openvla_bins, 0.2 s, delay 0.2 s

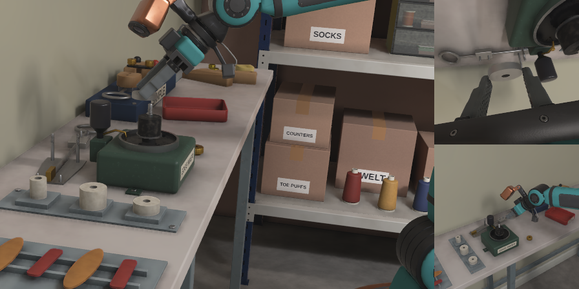R -132 -104 1227, -72 68 8, 18 30 -94, 46. Camera 414, 7 -95 -30

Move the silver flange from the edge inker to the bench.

124 151 147 128 135 131 83
